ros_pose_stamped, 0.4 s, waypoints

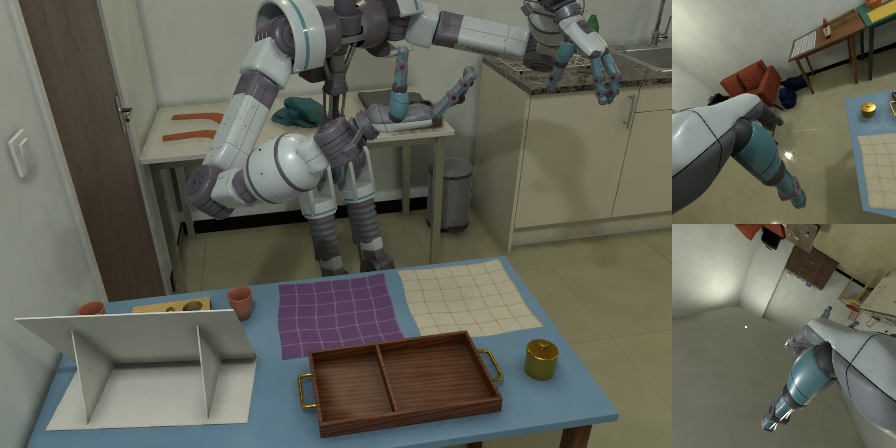R 654 -265 645, 29 27 92, 47 80 -38, 119, tips 21 -14 152, 30 130 154, 6 130 155. L 689 190 507, 0 0 -100, -100 0 0, 119, tips 22 14 152, 30 -130 154, 6 -130 154. Base. Camera 1432 -1080 944, -70 51 -50, 60 80 -4
right_pose: {position: {x: 0.6544, y: -0.2651, z: 0.6455}, orientation: {x: -0.172, y: 0.104, z: -0.268, w: 0.942}}
right_gripper: {position: 0.1190}
right_thumb: {thumb_x: 0.0214, thumb_y: -0.0136, thumb_z: 0.1519}
right_index: {index_x: 0.0299, index_y: 0.1296, index_z: 0.1536}
right_middle: {middle_x: 0.0058, middle_y: 0.1303, middle_z: 0.1545}
left_pose: {position: {x: 0.6885, y: 0.1897, z: 0.5070}, orientation: {x: 0.707, y: -0.708, z: 0.000, w: 0.000}}
left_gripper: {position: 0.1190}
left_thumb: {thumb_x: 0.0216, thumb_y: 0.0136, thumb_z: 0.1519}
left_index: {index_x: 0.0299, index_y: -0.1296, index_z: 0.1536}
left_middle: {middle_x: 0.0058, middle_y: -0.1301, middle_z: 0.1545}
base: {forward: 0.0000, left: 0.0000, turn_left: 0.000}

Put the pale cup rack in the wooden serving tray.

right_pose: {position: {x: 0.6840, y: -0.3963, z: 0.5788}, orientation: {x: 0.105, y: 0.398, z: -0.113, w: 0.904}}
right_thumb: {thumb_x: 0.0212, thumb_y: -0.0135, thumb_z: 0.1519}
right_index: {index_x: 0.0300, index_y: 0.1295, index_z: 0.1536}
right_middle: {middle_x: 0.0057, middle_y: 0.1302, middle_z: 0.1545}
left_pose: {position: {x: 0.6885, y: 0.1897, z: 0.5069}, orientation: {x: 0.707, y: -0.708, z: 0.000, w: 0.000}}
